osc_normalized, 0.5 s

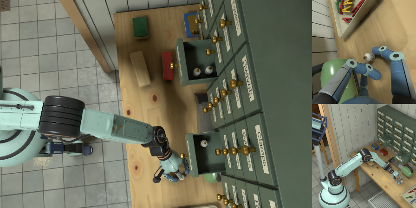R 637 -297 36, 39 -66 -64, -25 59 -77, 45, tips 0 28 102, 27 15 147, -27 16 147. Camera 544 -197 1128, 2 19 -98, 99 -12 0

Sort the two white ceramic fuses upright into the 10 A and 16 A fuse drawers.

[0.000, 0.000, 0.000, 0.000, 0.000, 0.000, 0.51, 0.000, 0.000, 0.000, -0.024, -0.013, 0.013, 0.025, -0.013, 0.013]
